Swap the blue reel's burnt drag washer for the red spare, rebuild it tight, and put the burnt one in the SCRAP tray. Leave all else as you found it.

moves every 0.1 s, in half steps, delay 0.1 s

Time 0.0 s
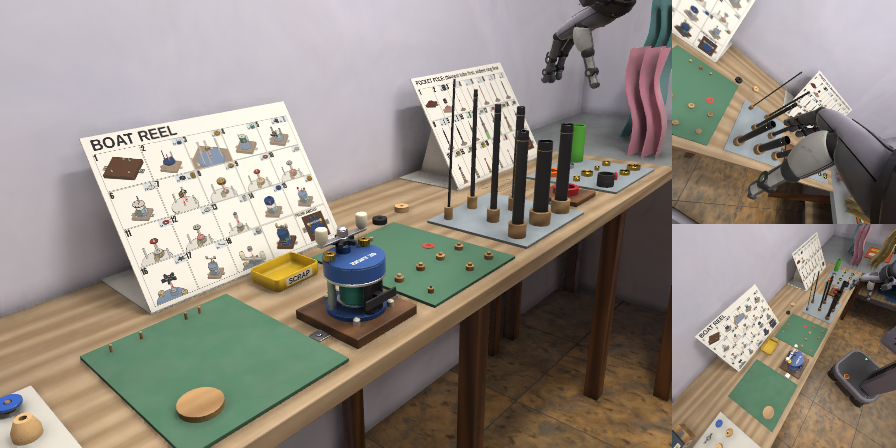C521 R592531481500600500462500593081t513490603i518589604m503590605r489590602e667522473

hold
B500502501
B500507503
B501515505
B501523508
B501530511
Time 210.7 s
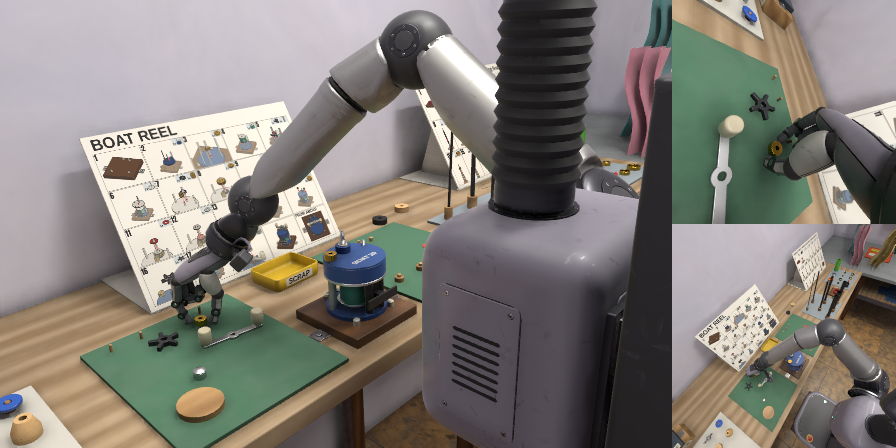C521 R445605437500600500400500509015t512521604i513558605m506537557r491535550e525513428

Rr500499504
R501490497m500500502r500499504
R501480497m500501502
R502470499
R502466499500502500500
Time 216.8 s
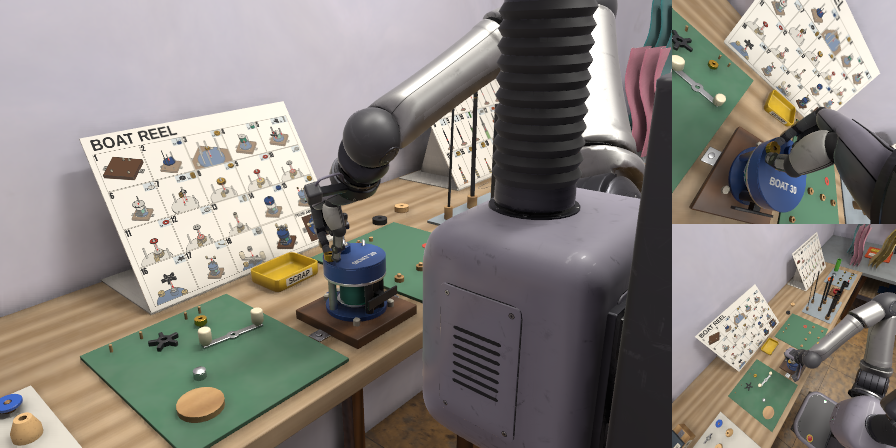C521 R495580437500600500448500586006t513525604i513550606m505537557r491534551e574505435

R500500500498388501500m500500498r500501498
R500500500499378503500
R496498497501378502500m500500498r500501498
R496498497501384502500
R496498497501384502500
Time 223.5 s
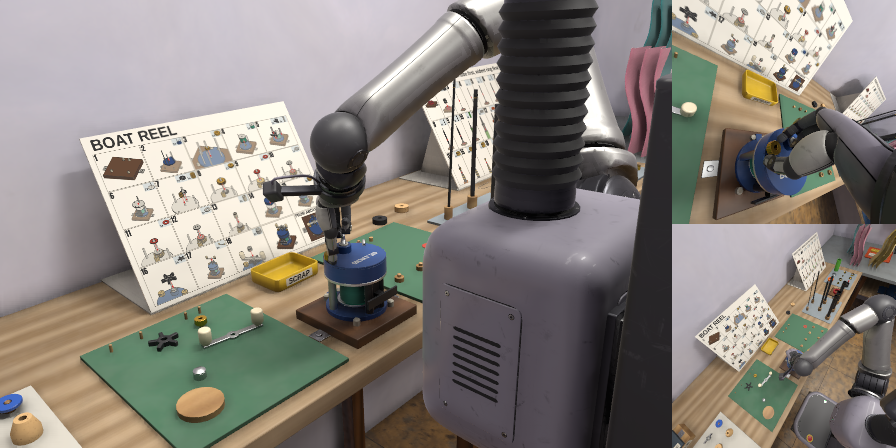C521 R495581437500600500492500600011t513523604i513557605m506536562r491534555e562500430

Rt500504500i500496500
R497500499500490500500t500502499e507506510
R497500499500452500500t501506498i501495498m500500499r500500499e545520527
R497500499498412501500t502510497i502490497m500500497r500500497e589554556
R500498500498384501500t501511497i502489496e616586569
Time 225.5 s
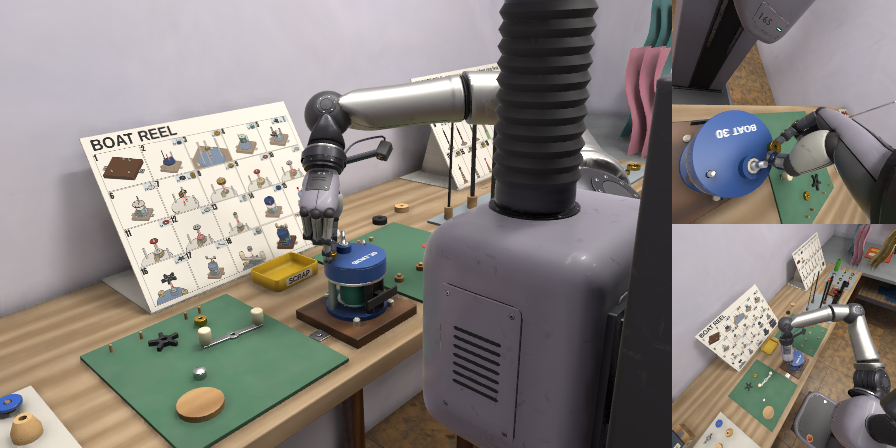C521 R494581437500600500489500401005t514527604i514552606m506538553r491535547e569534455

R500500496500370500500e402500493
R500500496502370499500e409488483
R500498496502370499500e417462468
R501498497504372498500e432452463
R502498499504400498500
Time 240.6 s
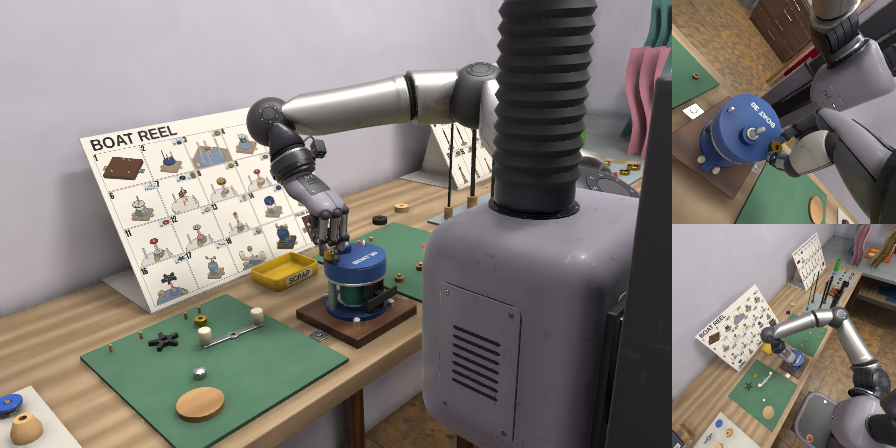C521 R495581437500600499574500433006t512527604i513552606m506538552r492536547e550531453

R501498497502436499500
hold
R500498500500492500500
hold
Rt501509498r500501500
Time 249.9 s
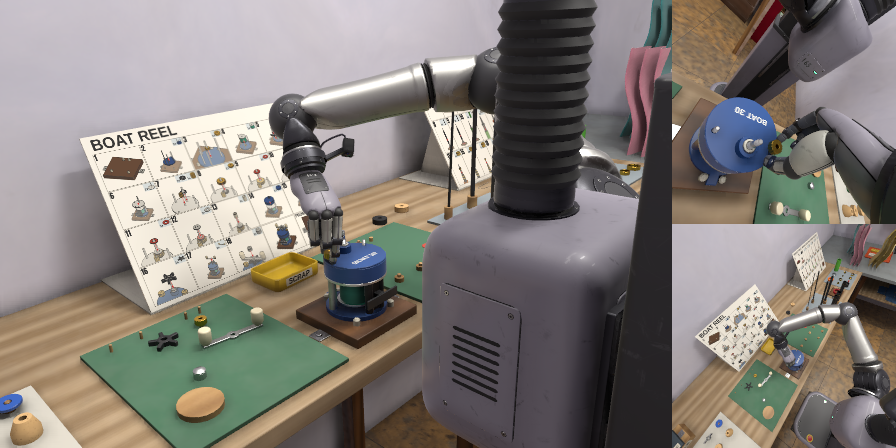C521 R494581437500600500523500403013t513521605i513557605m506536562r492534555e556526452

R500498500500628500500
R500498500498628501500e605500485
R499498498498628501500
R499498498498628501500
R499498498500628500500i499501500
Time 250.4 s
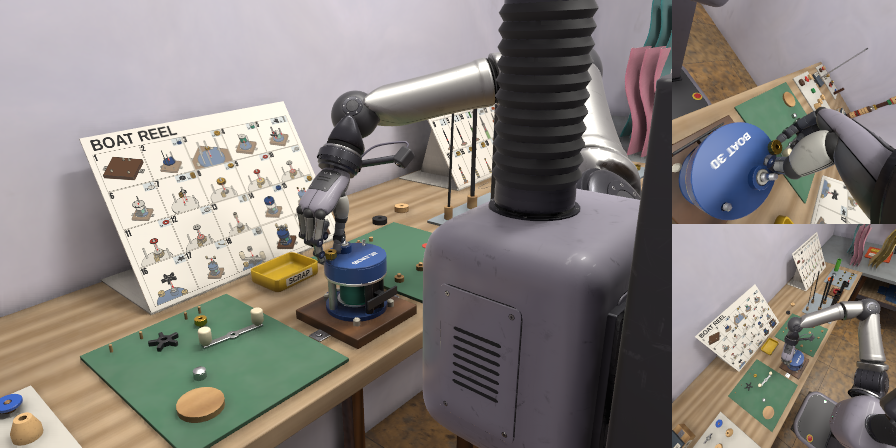C521 R495581437501600501433501426012t513522605i513557605m506536562r492534555e578525450

R498498496500628500500
R499496498499616503500e508392409
R502496499499598503500e498416425
R502496499498584501500e499456458
R500498500500576500500e495482482
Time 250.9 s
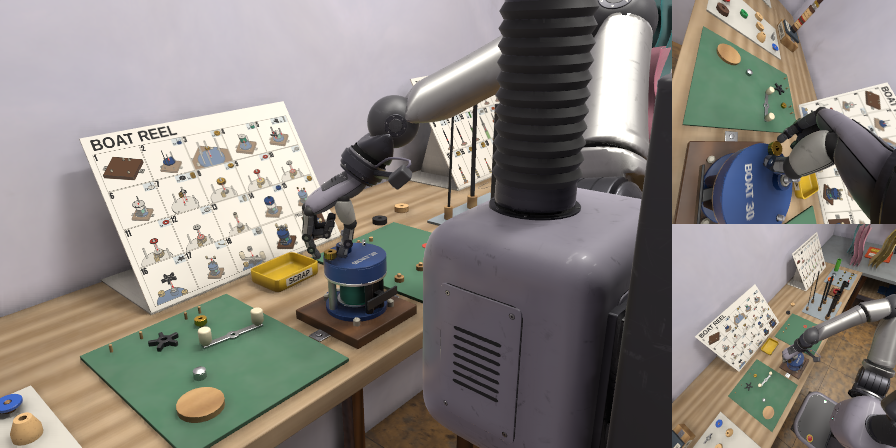C521 R495581437501600500400501503013t513521605i512558605m506536562r492534555e586509435

R498498501500582500500e483480484
R497498499501590502500e468474485
R497498499501600502500e453480495
R497498499503612501500e435490513
R500498500501622502500e415498523
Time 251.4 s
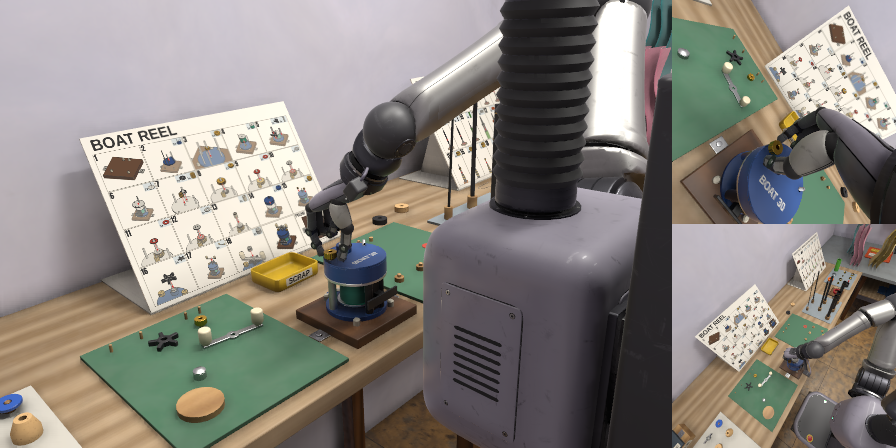C521 R495581437501600499423501564013t513521605i512558605m506536562r492534555e582504432

R499498498501628502500e395486506
R499498498500612500500
R498498496502572499500
R500500496502534499500
hold
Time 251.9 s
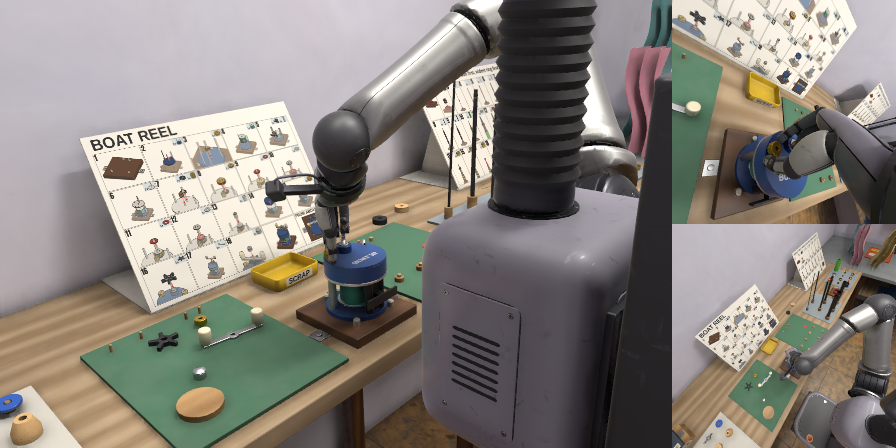C521 R495580437500600500490500599013t513521605i512558605m506536562r492534555e563501431

hold
hold
R497498499t500505500i501494500
hold
R498498501t500505500
Rt500505500i500495500
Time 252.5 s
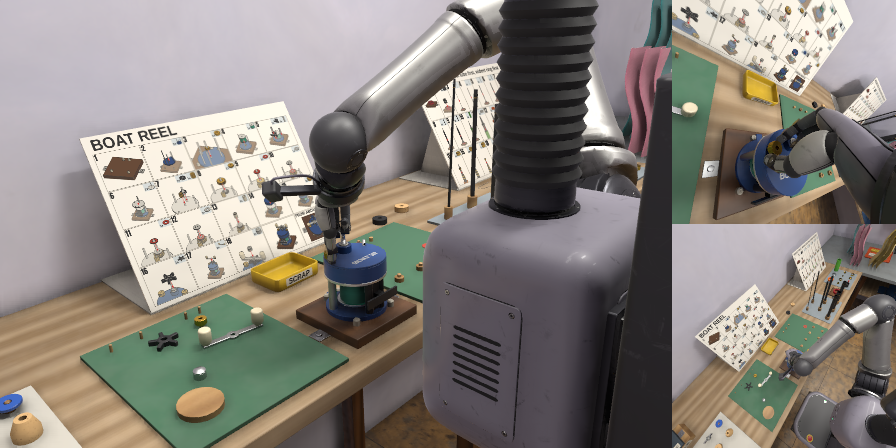C521 R495580437500600500492500600008t513524605i513554606m506536562r492534555e562500431

Rt500503499i500496499
Rt501508498i501493498m500500499r500500499
Rt501512496i502489496m500500497r500500497
hold
Rt501513496i502489496m500500497
Rm500500497r500500498
R499498498500484500500r500500498
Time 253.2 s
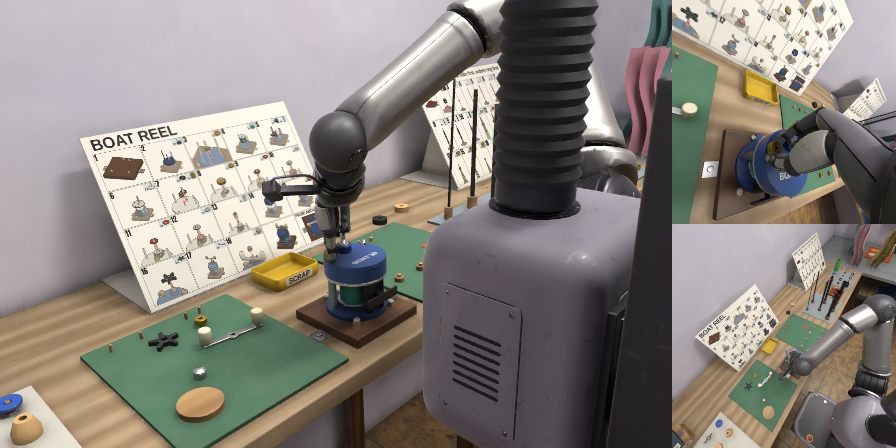C521 R495580437500600500492500600005t513526605i514551605m506536559r492534552e562500431

R499498498500444500500m500500497r500500498e556528532
R497498499498404501500e598566565
R498498501498380501500m500500497r500500498
R498498501501374502500e618602561
R497498499501372502500
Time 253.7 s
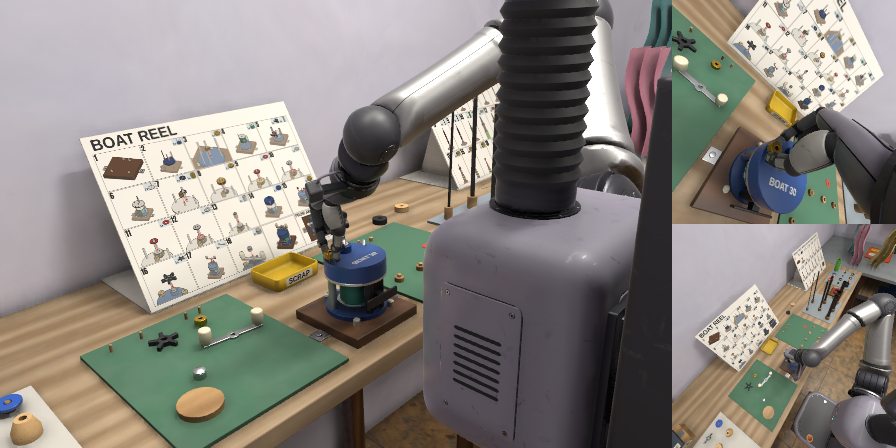C521 R495580437501600499440501580005t513526604i514551605m506536555r492534550e575509439

R497500499501374502500m500501499r500501498
R497498499501378502500
R497498499501384502500
R497498499501386502500
R497498499501384502500m500501499r500501500
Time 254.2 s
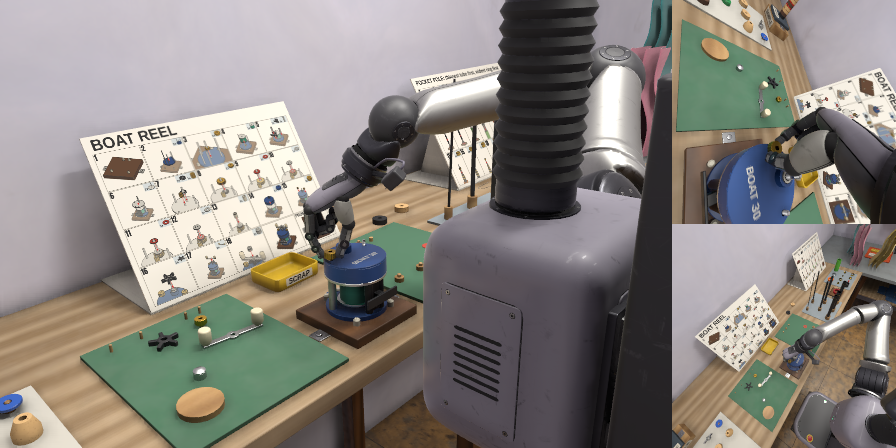C521 R495580437501600499400501501005t513526604i514551605m506537553r492535547e591528447

R497498499501378502500
R496498497501374502500
R496498497499372503500
R498498496498370501500e406508527
R498500496498370501500
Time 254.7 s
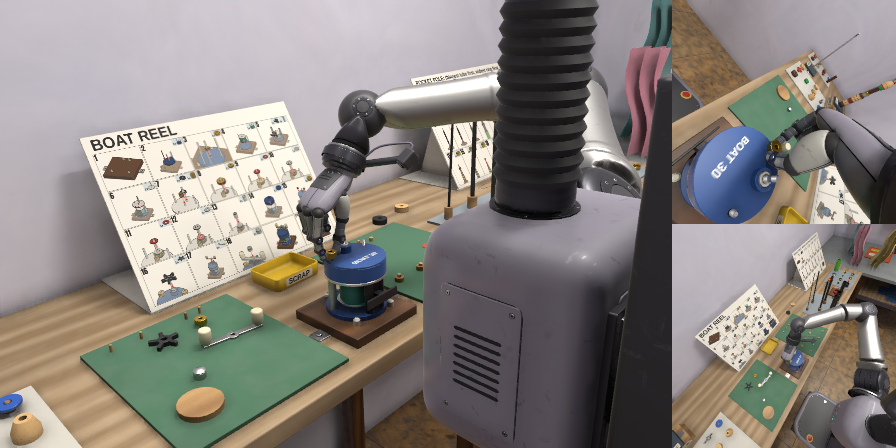C521 R494580437500600500438500422006t514527604i514552605m506538552r492536547e582533453

R498500496500368500500
R500498496500368500500
R500498496502370499500
R500498496502370499500e402500491
R501500497502370499500e410486482
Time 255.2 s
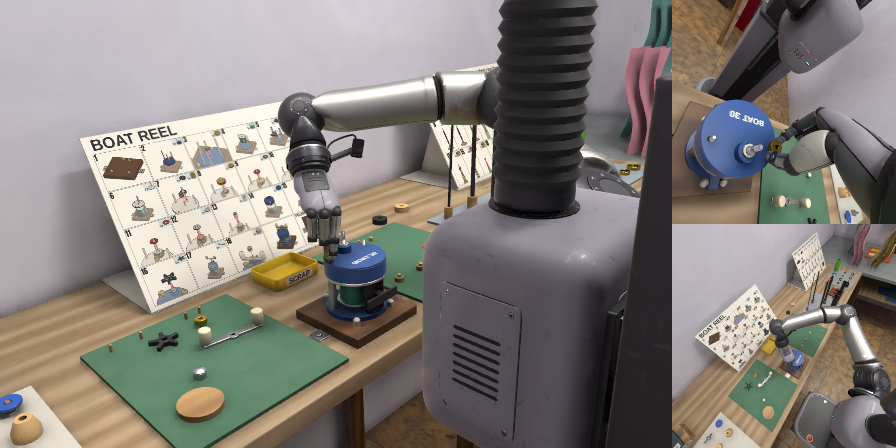C521 R494580437499600499530499405006t514527604i514552605m506538552r492536547e560533455

R501500497502370499500e418460467
R501498497504372498500
R501498497504406498500e457466472
R501498497501448497500
R500498500
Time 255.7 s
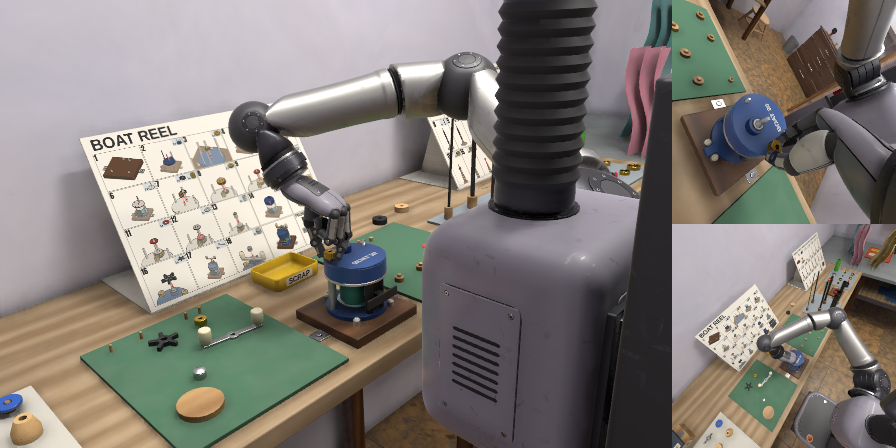C521 R495580436500600500592500461006t514527604i514552605m506538552r492536547e544528450

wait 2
Rt500509498i501489497
Rt500504499i500496499
Rt500499500i500501500
Rt500498500i500502500
Rt500497500i500503500
Rt500496500i500503500
hold
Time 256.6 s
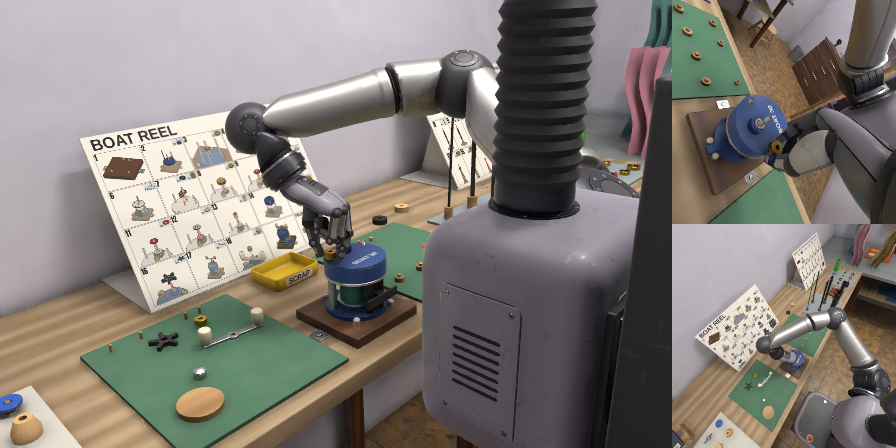C521 R495580437501600500594499465010t513524605i513555606m506538552r492536547e543527449

Ri500502500m500499504r500499503
Rm500498506r500498505
Rm500499507r500498505
R501498497500502500500m499499506r500499505
R501498497501534502500t499499500m499500504
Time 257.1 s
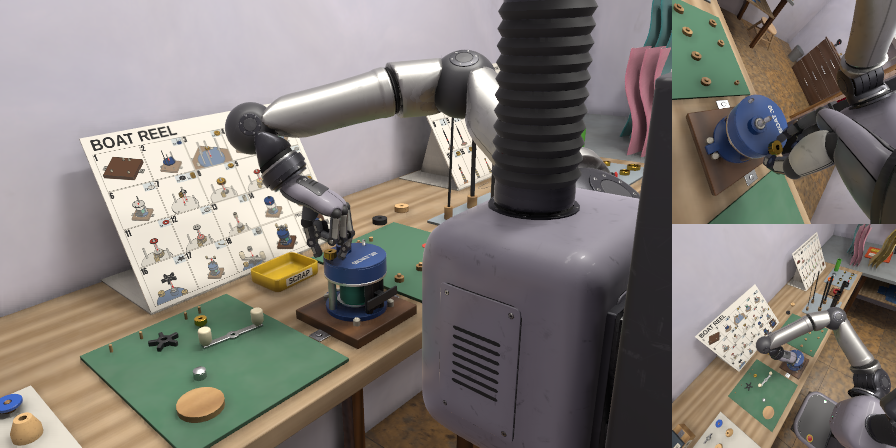C521 R495580437500600500594499465013t513522604i513557606m506536559r492534552e543527449

R499500498501576502500
R497500499500610500500r500500501
R497498499499624498500m500500501
R497498499499628498500i499500500r500500501
R500498500500628500500
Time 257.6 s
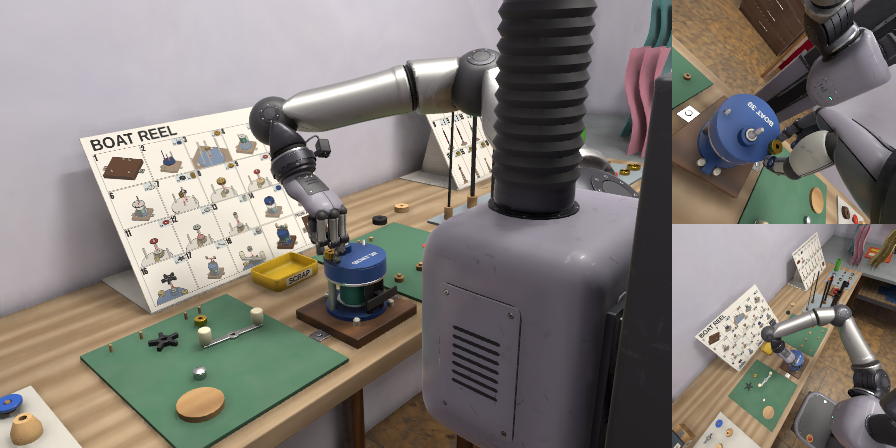C521 R494581437500600500554500416013t512521604i513558606m505536562r492533555e550527451

R500498500500628500500
R500498500500628500500
R499498498500628500500e606500492
R499498498500628500500
R499496498498628501500
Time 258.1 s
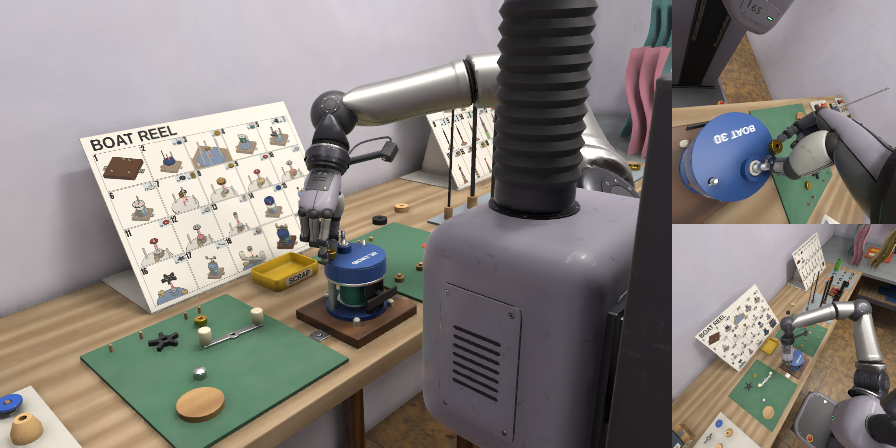C521 R494581437501600501460501408014t512521604i512558606m505536562r492533556e571526452

R499498498498628501500
R499498498499628503500
R498498496501626502500
R499496498500612500500e501392408
R502496499500594500500e494424431
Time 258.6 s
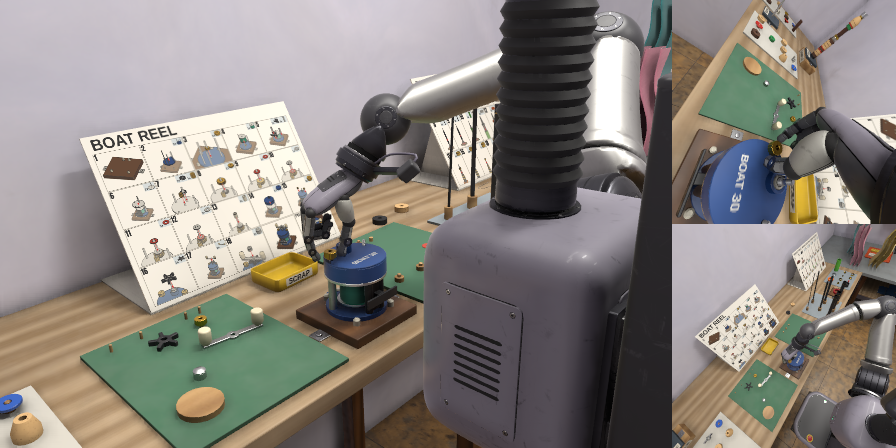C521 R494581437501600500402501480013t512521604i512558606m505536562r492533556e587517442

R502498499498580501500e498466465
R500498500499576503500e495484485
R498498501501584502500e480478483
R497498499500592500500e464476487
R497498499500604500500e446482500
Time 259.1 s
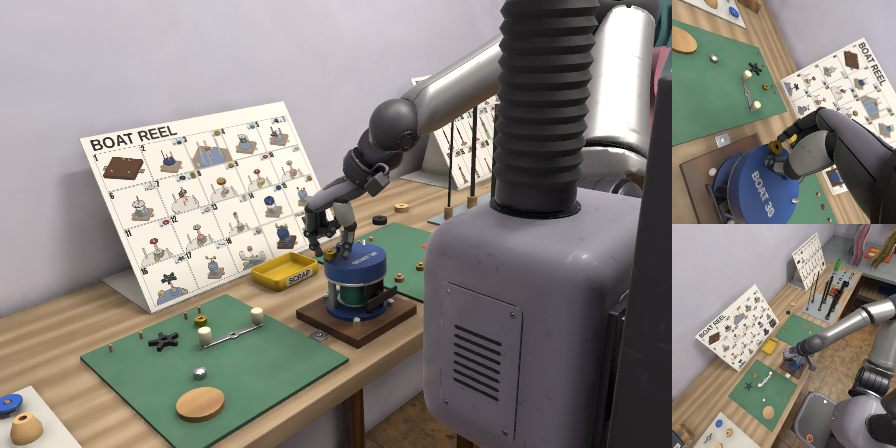C521 R495581437501600500409501542013t512521604i512558606m505536562r492533556e585506432

R498498501501616502500e429494518
R500498500503624501500e409496519
R499498498503628501500
R498498496502602499500e406478482
R498498496502560499500
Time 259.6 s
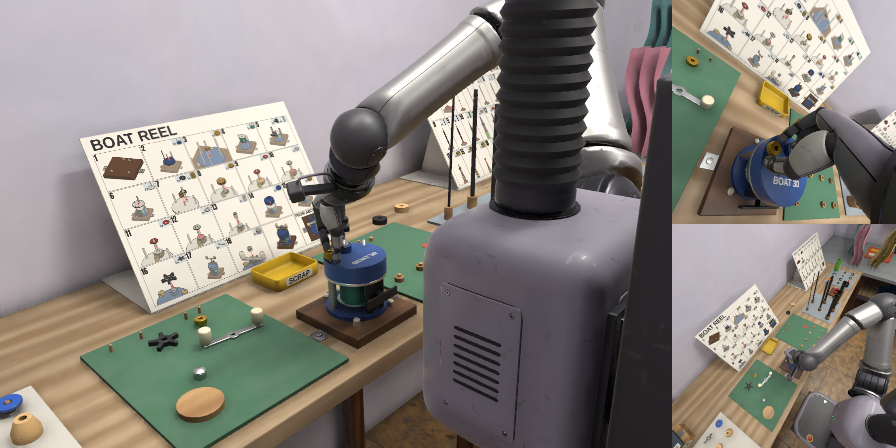C521 R495580438500600499475501597013t512521604i512558606m505536562r492533556e569503433

hold
R502500499
hold
Rt500501500i500498500
Rt501505500i501493500
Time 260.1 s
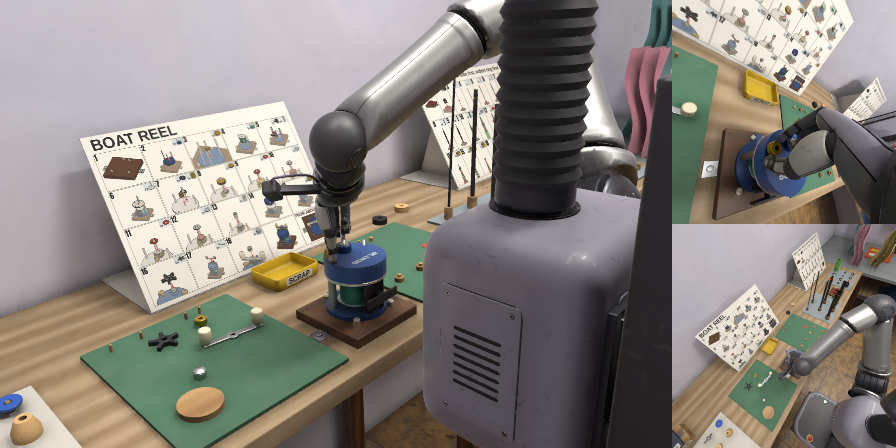C521 R495580437500600500492500600013t512521604i512558606m505536562r492533556e562501431

hold
R501500497t500505500i500493500
Rt500502500
R499498498501474502500t500503499i500494498
R499500498498432501500t501507497i502490496m500500498r500500498e569536539
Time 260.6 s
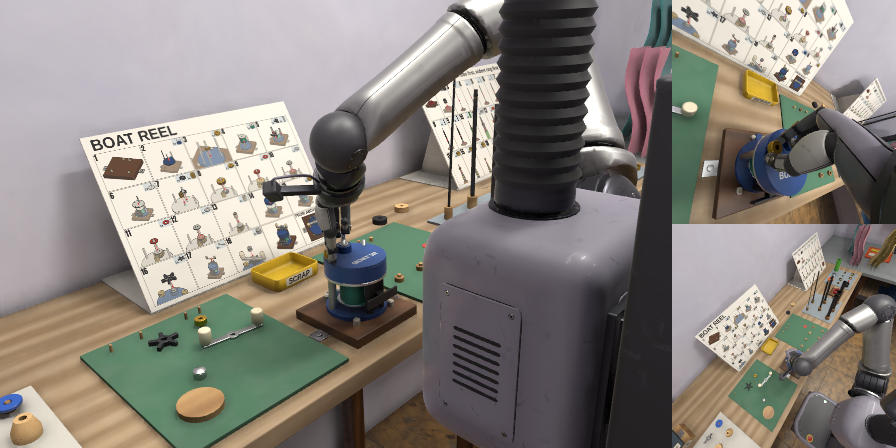C521 R495580437500600500491500600007t513525605i513552606m505536562r492533556e562501431

R499500498498396501500t501511496i502487495m500500497e605572566
R499498498500378500500i502488496r500500497
R497498499501372502500m500500497
R496498497501372502500m500500497r500500498e600602543
R497498499501374502500r500500498
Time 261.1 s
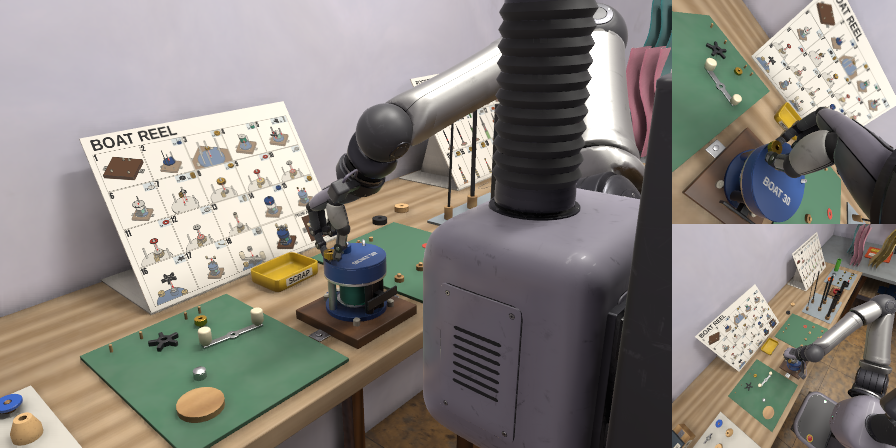C521 R495581437501600499422501563005t514526604i513551605m505536559r492534553e581514442

R497498499501380502500t499509498m500500497r500500498
R497498499501384502500
R497498499501386502500m500500497r500500498
R497498499501384502500
R499498498501378502500
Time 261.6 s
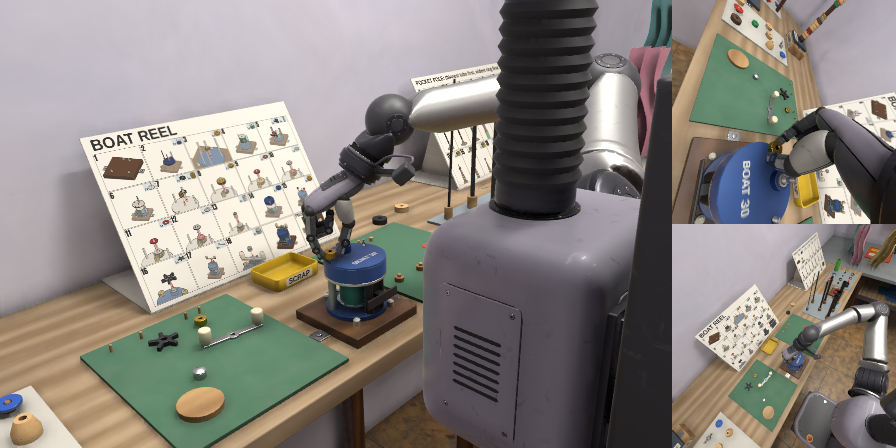C521 R495581437501600500402501479005t513526604i513551605m505537555r492534550e591530448

R498500496499374503500m500501499r500501498
R498500496499370503500
R498500496498370501500
R498498496500370500500e395502519
R498498496500370500500t501510497m500500499r500501499
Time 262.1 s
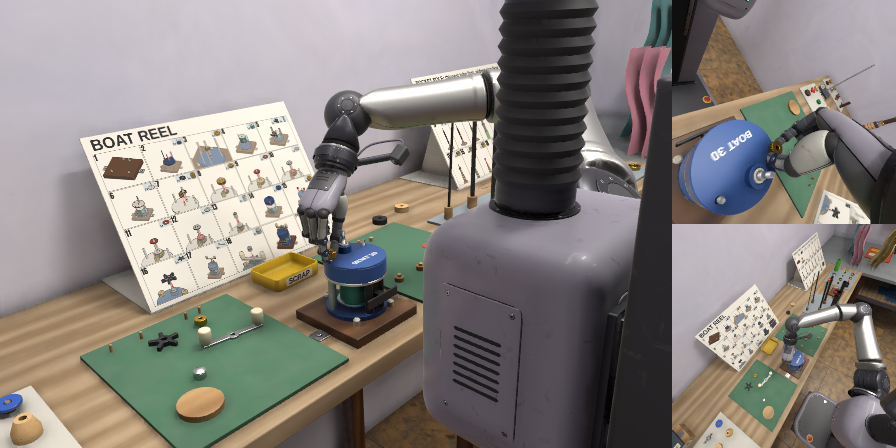C521 R495581437500600500460500409006t512526604i513551605m505537553r492535548e577533454

R498498496500370500500
R500500496500382500500
R499500498500420500500
R499498498500460500500
hold
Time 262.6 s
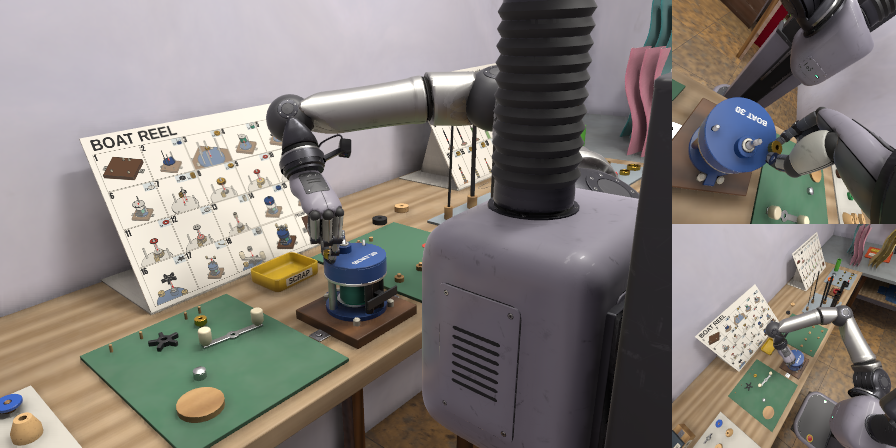C521 R495581436500600499539500408006t512526604i513551606m505537552r492535547e556533455

hold
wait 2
R499494498
R499490498
R499488498
R499488498
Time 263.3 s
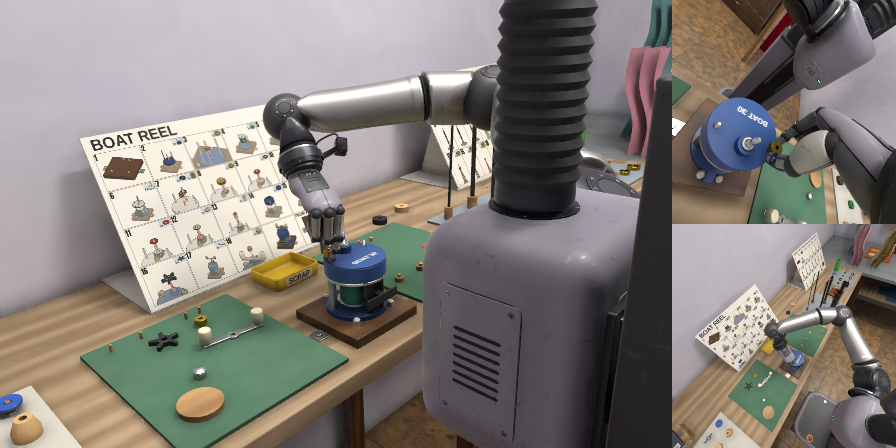C521 R495580437500600500542500409006t512526604i513551605m505537552r492535547e555533454

hold
R501494497
hold
hold
R499498498
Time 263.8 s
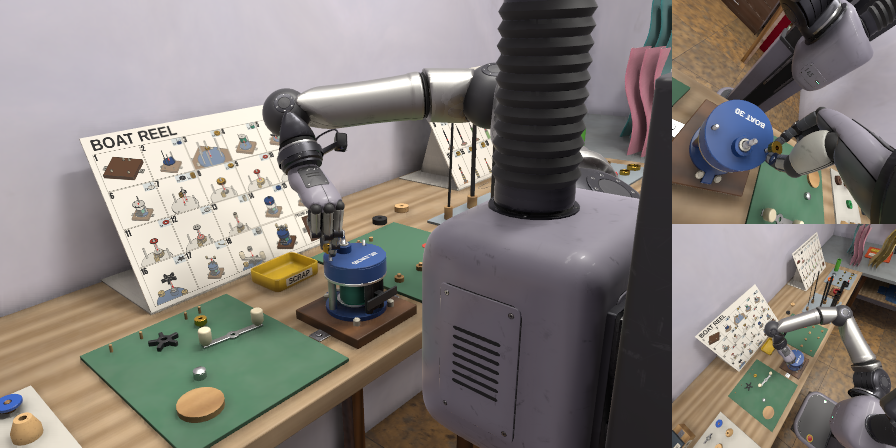C521 R495578436500600500542500409006t512526604i513551605m505537552r492535547e555532454

R499496498
R499492498
R499486498
R499482498
R495476498500506500500
R479468502500536500500
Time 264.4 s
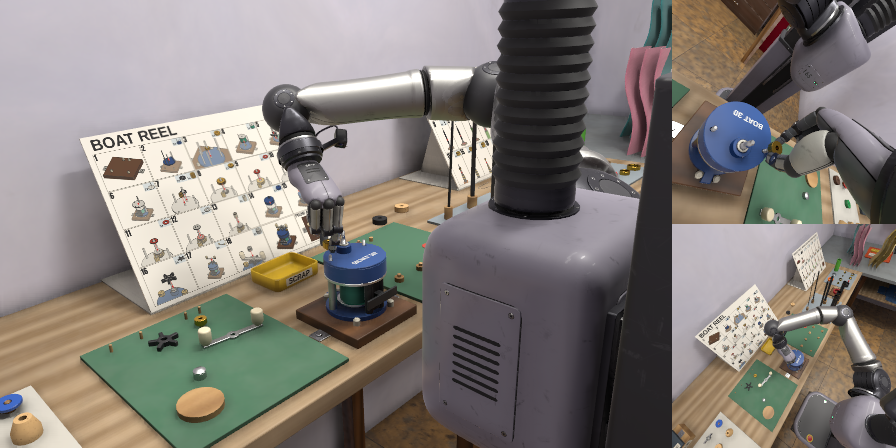C521 R495576437500600500542500409006t512526604i513551605m505537552r492535547e555531454

R455460509500568500500
R427464519500590500500e493490495
R403474526500596500500e477492494
R389494529500598500500e467494492
R383512530500598500500e464496491
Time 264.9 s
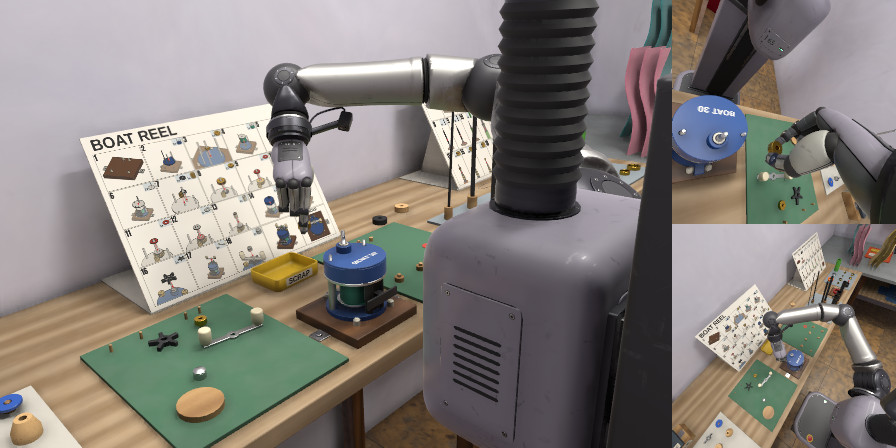C521 R484570439500600500496500400006t512526604i513551605m505537552r492535547e554529453

R387534530500600500500e468502494
R395554528501600502500
R409574524501600502500
R422586519503598501500
R442594514503598501500
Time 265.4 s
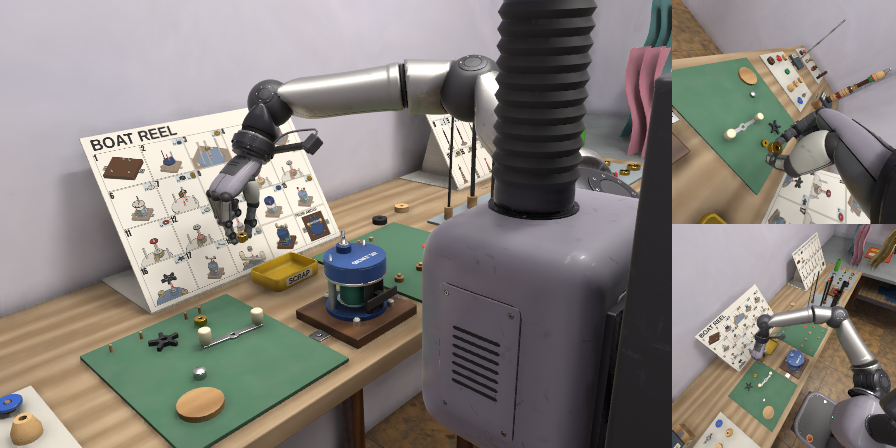C521 R460578446501600499429500429006t512526604i513551605m505537552r492535547e547528451

R459594507503598501500
R476584501501600502500
R488572499501592502500
R496556502501562502500
R501542502501532502500
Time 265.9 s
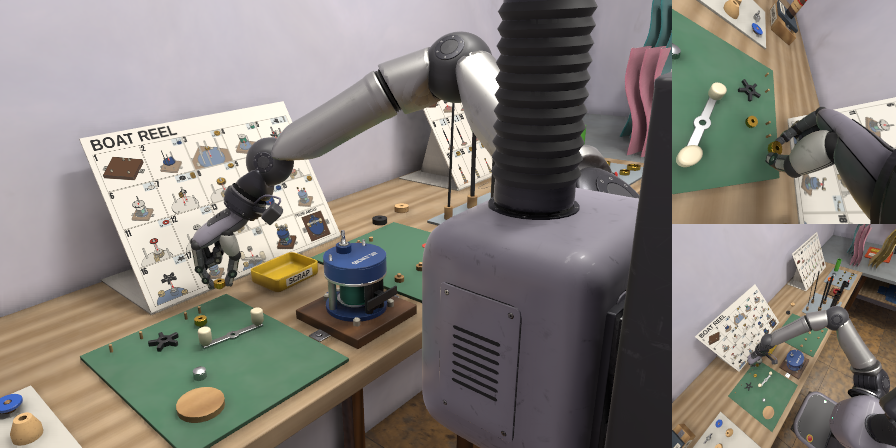C521 R451597448501600499400501495006t512526604i513551605m505537552r492535547e539519443

R501526502
hold
Rt502510497i502489496r500501500
R501500497
hold
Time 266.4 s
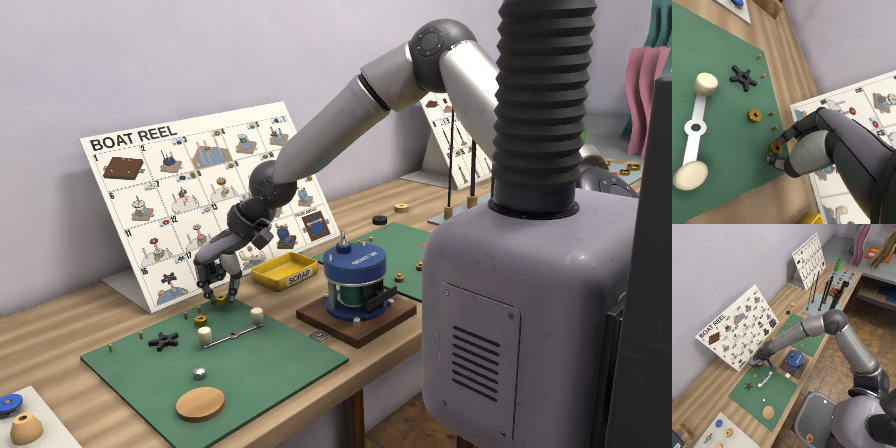C521 R451602448500600499400500510006t512526604i513551605m505537552r492536547e534516438

hold
R501502497502500499500
R501506497
R502508499
R502508499
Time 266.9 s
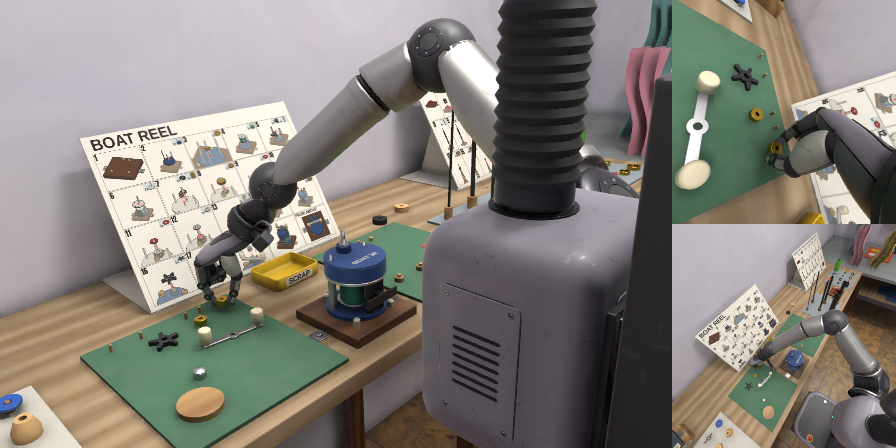C521 R451603448500600500400500509006t513525604i513550605m505537552r492536547e534516438

R502508499
R502508499
R499510498
R499508498
R501498497
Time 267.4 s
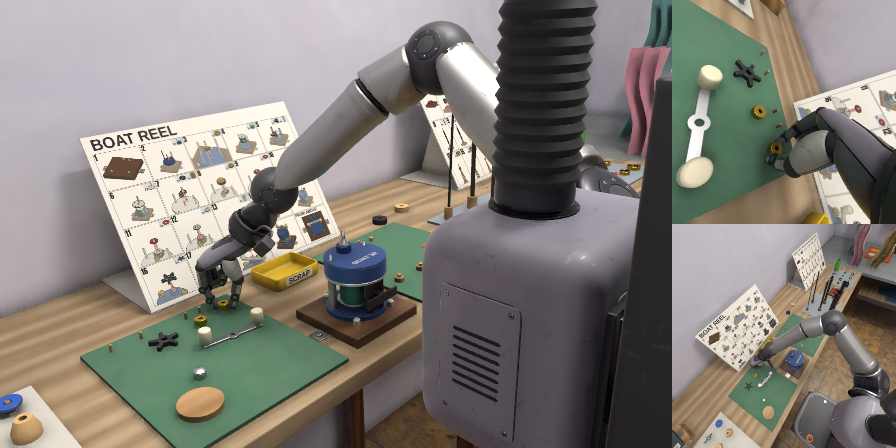C521 R451605448500600500400500509006t513525604i514550605m505537552r492536547e533517438

Ri501491497
hold
hold
hold
hold
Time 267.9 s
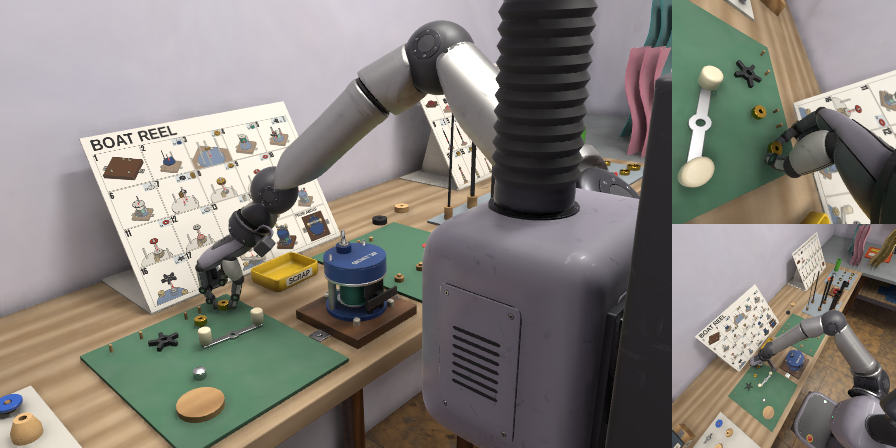C521 R451605448500600500400500509006t513525604i513550605m505537552r492536547e533517438

Rt501509498i501493498
Rt500503499i500498499
Rt500499500i500501500
Rt500498500i500502500
Rt500497500i500503500
Rt500496500i500504500
Rt500492500i499510500m500499504r500499504
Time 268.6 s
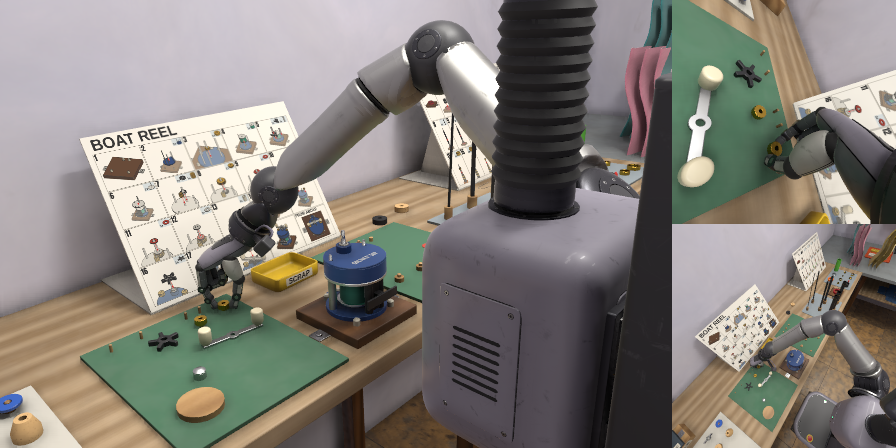C521 R451605448500600500400500509010t513522604i513553605m505537552r492536547e533517438

Rt500495500m500499503
Ri500506500m500498506r500499504
Rm500500505r500499504
R499498498m500500505r500499504
R499488498m500501504r500499504
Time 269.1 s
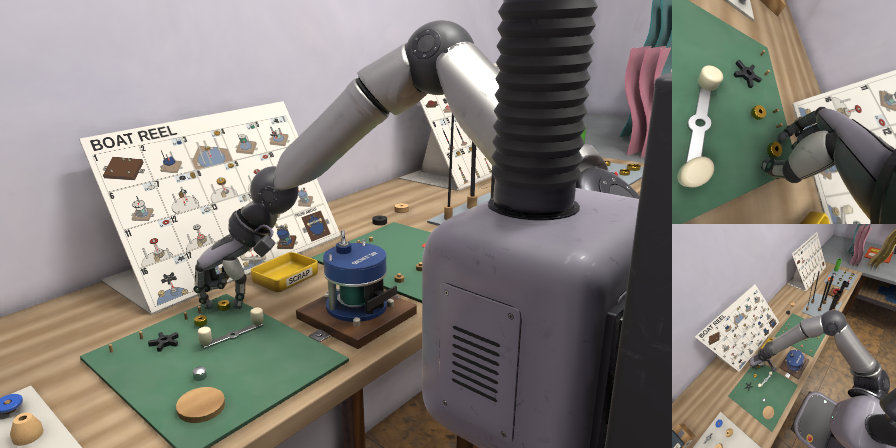C521 R451605448500600500400500509020t512517604i513562605m505536559r492535552e533517438

R499478498
R499470498
R502464499
R508448498501512502500
R517430498501524502500
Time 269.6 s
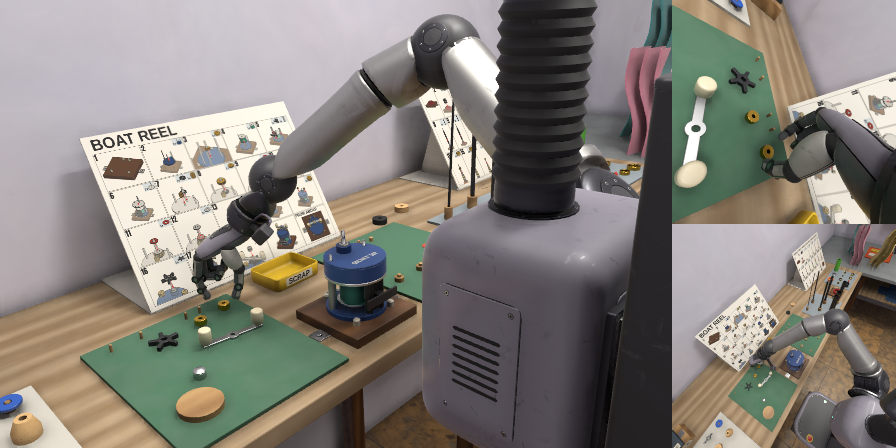C521 R451600448500600500400500510020t512517604i513562605m505536562r492534555e535515437

R538412494501532502500
R561404492500534500500
R583408492500536500500
R597420492500536500500
R589442493499530498500
